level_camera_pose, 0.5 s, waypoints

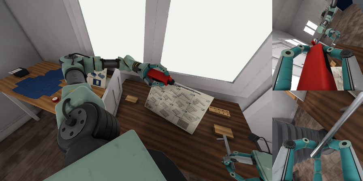R 348 491 107, -67 70 26, 67 72 -20, 7, tips 0 -12 132, 10 6 132, -9 6 132. L 130 283 391, 75 1 -66, -58 50 -65, 41, tips 0 25 146, 25 -16 145, -26 -16 146. Base. Head 58 42. Camera 734, -1 67 74, 100 1 0
R587623277433570526567572480007t500500500i500500500m500500500 L533571348575501434442550435041t500500500i500500500m500500500 B500500500 E500500

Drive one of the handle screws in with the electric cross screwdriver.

R585622278434570525568571480000t501510493i480489480m516491486 L530571349575500434442550435026t500488496i468510484m532509484 B473577637
